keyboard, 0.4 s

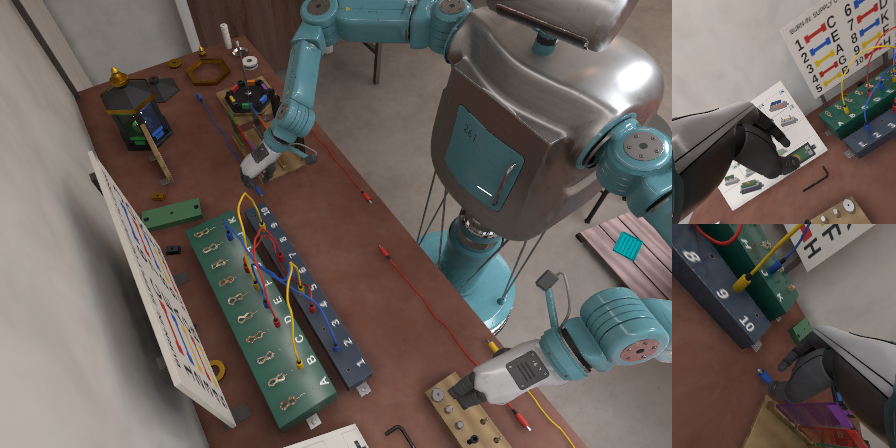R -211 844 698, -14 97 21, -87 -1 -50, 10, tips 15 29 124, 15 65 126, 6 44 75. L 177 645 150, -27 96 6, 84 21 51, 9, tips 15 -30 124, 16 -64 125, 6 -43 74. Base. Camera 890, -1 83 56, 100 2 0

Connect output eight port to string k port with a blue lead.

R> a4 f6 w3 L> d16 r2 s1 l2
